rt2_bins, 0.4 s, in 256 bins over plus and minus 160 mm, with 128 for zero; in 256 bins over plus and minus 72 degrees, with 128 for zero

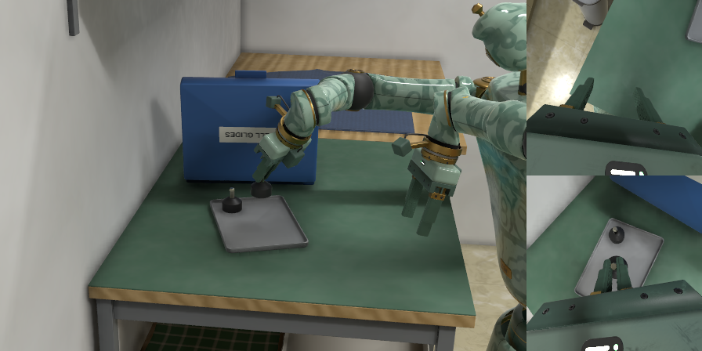R 677 -109 118, 40 -42 -82, -73 -68 -1, 9. L 426 170 133, 25 2 -97, 7 -100 0, 70. Base. Camera 853 1474 747, -10 -92 -37, -99 11 2

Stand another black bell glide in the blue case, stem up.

0 53 104 127 128 128 131 254 128 128 128 128 128 128 92 128 128 128
